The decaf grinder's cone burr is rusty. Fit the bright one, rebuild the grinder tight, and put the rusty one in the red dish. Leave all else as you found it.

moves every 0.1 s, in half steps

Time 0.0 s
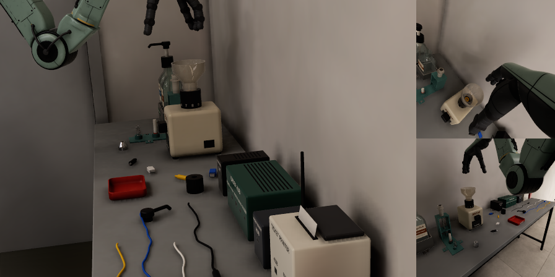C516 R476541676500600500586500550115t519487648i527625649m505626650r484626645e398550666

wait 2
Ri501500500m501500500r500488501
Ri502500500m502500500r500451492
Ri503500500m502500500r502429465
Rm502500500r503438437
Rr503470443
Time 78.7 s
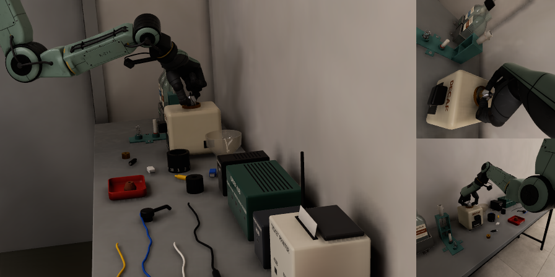C516 R487596683534593487536500593015t523532629i523578631m508554576r486551568e378558671

R496452500t499493500i499507500m500499506r500498505
R482440497510504499500t499496500i499506500m500498509r500499506
R463442491520508497500t499500499m500498509r500499506
R429472485528510496500m500500507r500499506
R403506481531514494500m500501505r500499506
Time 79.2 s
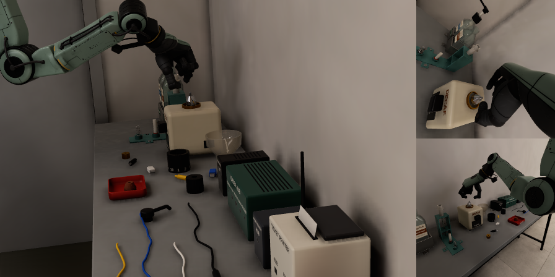C516 R479583682535594498540487591022t522527629i522585631m508552586r486550575e371560670

R393538482522516496500t500501500r500499504
R395558484512514501500r500499502
R405576485505518512500
R415586486504526522500r500500501
R425592487504534532500m500500501
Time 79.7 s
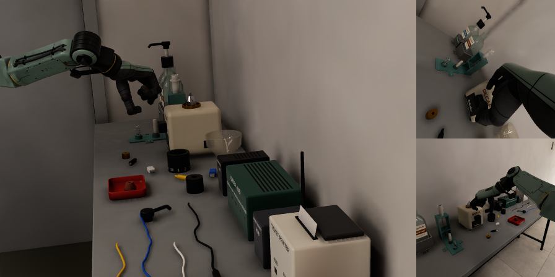C516 R454597678532595504554478581022t522528629i522585631m508553589r486548579e341561678

R431594487503538540500
R444586492501534538500
R460574493498528530500
R476556496499518520500
R488536497
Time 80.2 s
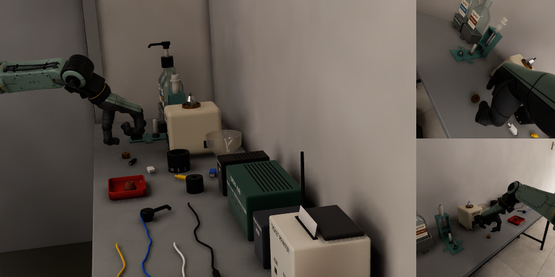C516 R437622675501600501580499559022t522528629i522585631m508553590r486549580e334560680

R496518498498502502500
R500508500
hold
hold
hold
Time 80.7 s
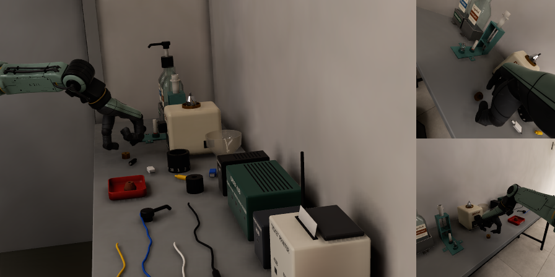C516 R436624675500600500581500559022t522528629i522585631m508553590r486549580e333560680

R497518508
R497538516
R497542514
R500532506
R500518500
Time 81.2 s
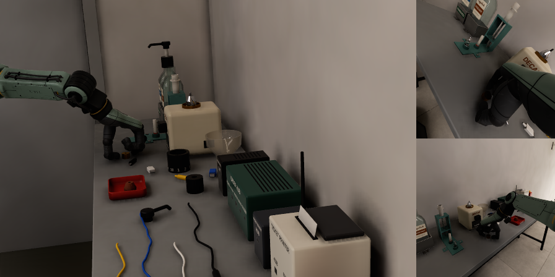C516 R436633678500600500581500559022t522528629i522585630m508553590r486549580e333560679

hold
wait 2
Rt500502500i500498500
Rt500505500i501495500
hold
Ri501495501
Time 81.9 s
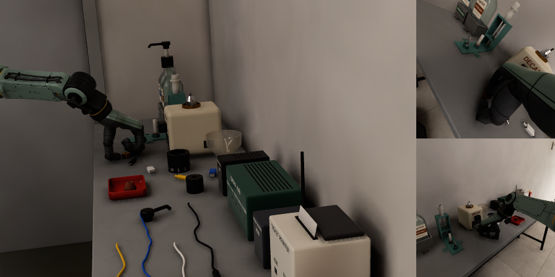C516 R436633677500600500581500559016t522532629i523581630m508553590r486549580e333560679

Ri500495501
Rt500501500
Rt500502500i500495500
Rt500503500i501495500
Rt500504500i501495500
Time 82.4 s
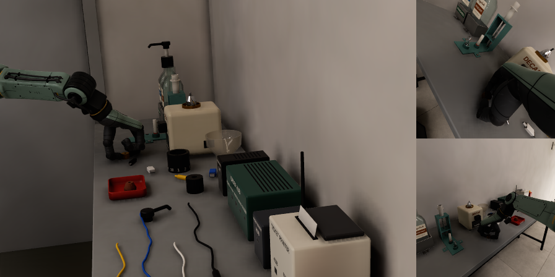C516 R436633677500600500581500559010t522535629i524574631m508553590r486549580e333560679

Rt500499500i500499500
Rt500503498i500497498m500500498r500500498
Rt501507496i501493496m500499496r500500496
R500498500t501511495i502490495
R504476500500496500500m500500496r500500496
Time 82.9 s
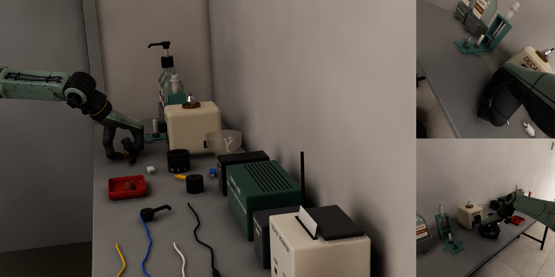C516 R436633677500600500581500559007t523536628i524573630m508552587r486549577e333560679

R508450503500490500500t501510496i502489495m500500496r500500497
R522424504502474498500m500500496r500500497
R536406505504456498500m500500496r500501497
R550398506504446500500m500500496r500501497
R560398506502444500500
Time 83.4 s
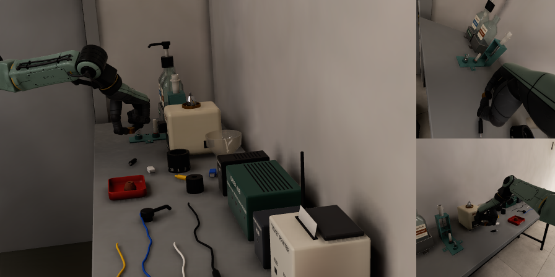C516 R441615678502600501564498577007t523537628i524573631m508552581r486549572e346562675

R570402509502448500500m500500496r500501497
R578408510502454500500
R585414510500462502500
R591420513498470502500m500502499r500501498
R597434513498474502500
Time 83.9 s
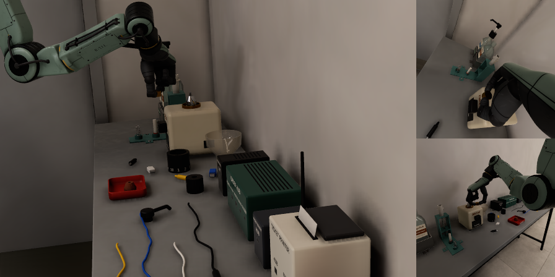C516 R465588681501600501524499597007t523537628i524573631m508553576r486551569e382557667

R597450513500478502500
R587478510500484502500
R570504507498490500500
R542520505
R518524503
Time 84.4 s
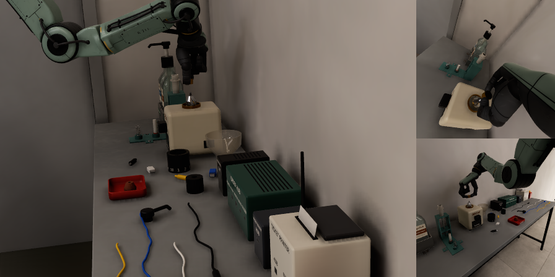C516 R485584684499600500510500599008t523537628i524573631m508554576r486551567e405546666

R504518500500500496500
R498508500
hold
hold
hold
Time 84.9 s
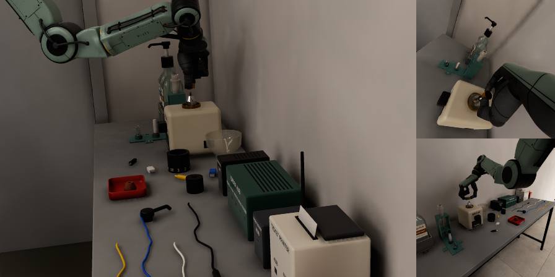C516 R486586684500600500510500599008t523537628i524573631m508554576r486551567e405546666

R498508498
R496516498
R496516498
R498512500
R500506500
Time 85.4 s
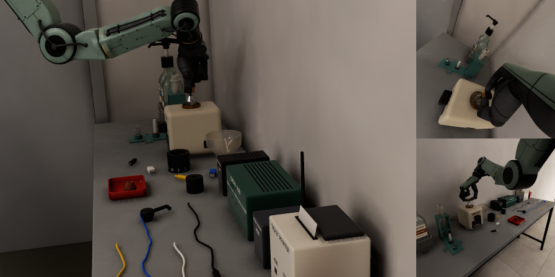C516 R485589684501600500510500599008t523537628i524573631m508554576r486551567e404547666

R500506500
hold
hold
R502506502500502502500
R504506502500504502500
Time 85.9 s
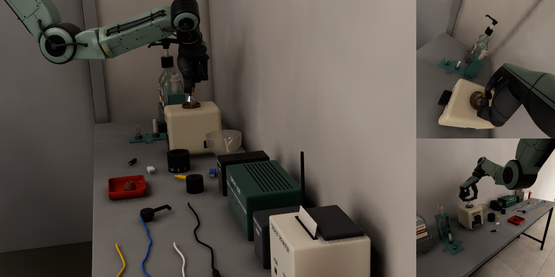C516 R485589684500600500511500599008t523537628i524573631m508554576r486551567e404546666

R502506504500506500500
R498506504500506500500t500510497i502488494
R496506502500506500500
R496502500500506500500
R496498498500506500500
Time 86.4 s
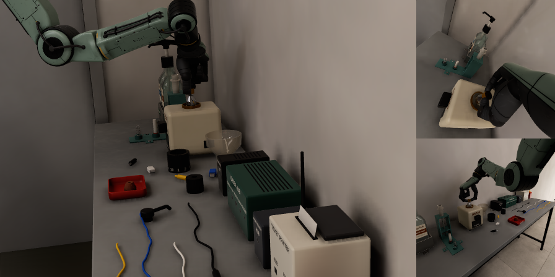C516 R485590684500600500517500599008t522537629i524573631m508554576r486551567e402548666

R496498496500506500500
R498500494500506500500
R500500494500506500500
R502498494500506500500
R502498494500506500500
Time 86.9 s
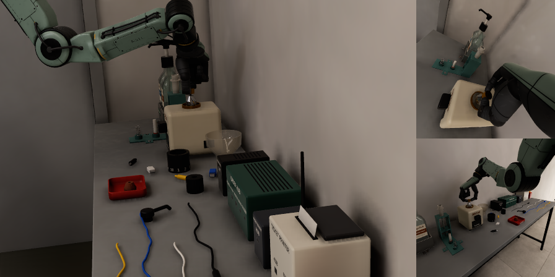C516 R485590684500600500522500598007t522537629i524573631m508554576r486551567e401549666

R504500496500506500500
R506500498500506500500
R504498500500506498500
R504498500500506498500
hold
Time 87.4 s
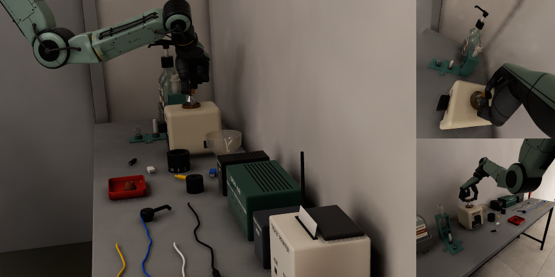C516 R486590684500600500527500596008t523537629i524573631m508554576r486551567e399549666

hold
R502502500
R502506498i503487492
R502506498
R502502498500506500500
R500502496500536502500
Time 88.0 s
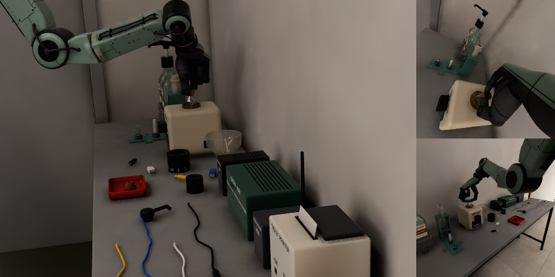C516 R486590684500600501529499596008t524537629i525573631m508554576r486551567e398550666

R500502496498568502500
R500502496498580500500
R500502496500580498500
R500502494500578500500
R498500494500572500500
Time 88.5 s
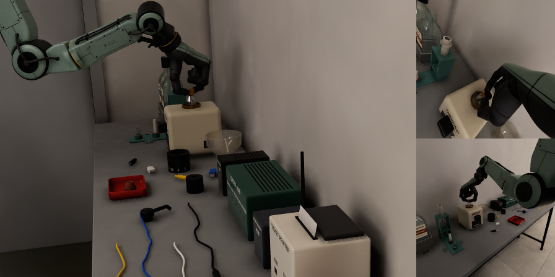C516 R486591684500600500580500561008t522537629i525573630m508554576r486551567e381557671

R498500496498568500500
R498500496498560500500
R498500496500536498500
hold
R498500496500502500500
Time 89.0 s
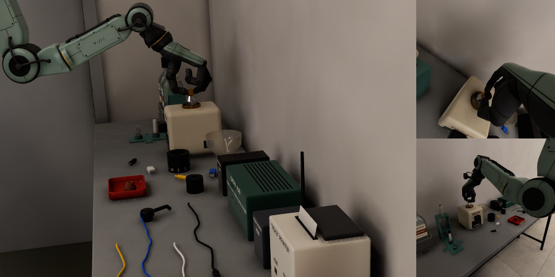C516 R485591683501600500599499516008t522537629i525573630m508554576r486551567e374559674

hold
Rt501507497i501491496
Rt500502499i500497499
R498498496t500499500i500501500
R498498496500500502500
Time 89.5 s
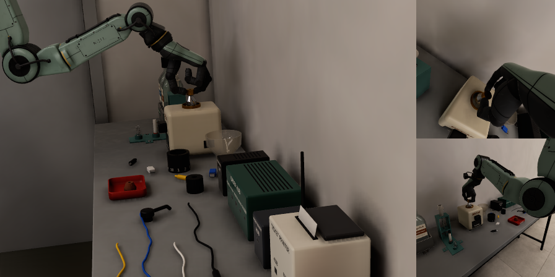C516 R485590683501600500599499516009t523536629i525574631m508554576r486551567e374559674

Rt500499500i500501500
R500500498t500498500
Rt500496501i500503500
R498500498t500493500i499509499m500499504r500499504
R496498500t500491500i498513499m500498508r500499506
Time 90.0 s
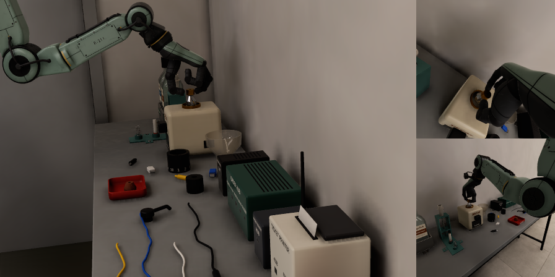C516 R485590683500600500599500516018t523530629i524580630m508554578r486551569e374559674

Rt499490501i497513499m500498509r500499506
R498498502t496490507i497510505m500499508r500499507
R496496500t495489513i497506509m500500506r500499506
R494496500t498490515i498509515r500499505
R494496500t500490513i499506514r500499503
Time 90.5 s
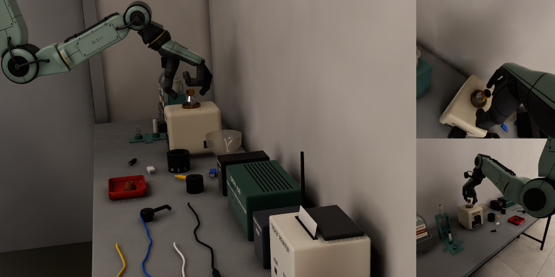C516 R484590683500600500599500516042t519513644i520597643m508552589r486549579e373559674

R494496500t503494507
R492494501t502498503i500504505
R490490501t500500501i500503502
R486488501t499500500
R486488499
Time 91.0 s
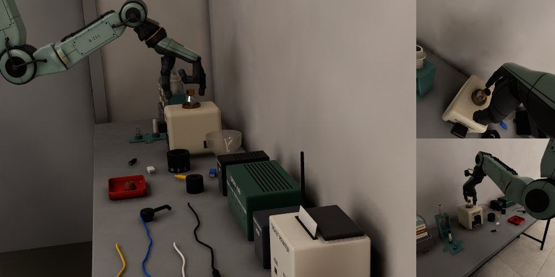C516 R481587683500600500599500516049t520510649i520603650m508552589r486548580e372560674

R488490499
R490492501
R494494502
R496496500
hold
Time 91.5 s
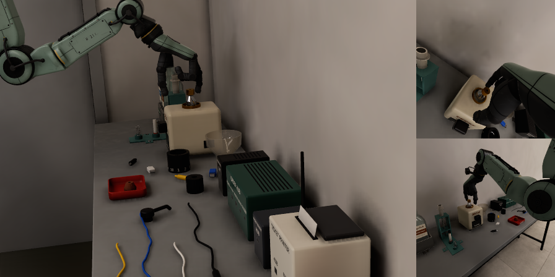C516 R479585683500600500599500516049t520509649i520603650m508552589r486548580e370560674

hold
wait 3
R494500498
R488500493
R487500487
R485500483
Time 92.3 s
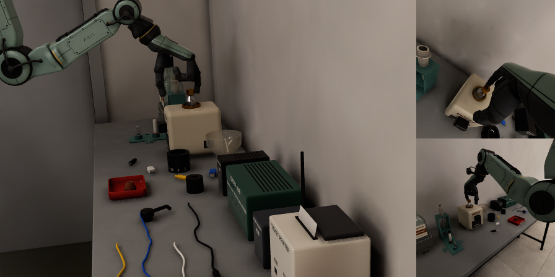C516 R477585682500600500599500516051t520509649i520606650m508552589r486548580e369560674

R483500483i500496500
R479500484i500493500
R473500492i500491500
R470500502i501489500
R473500516i503488501
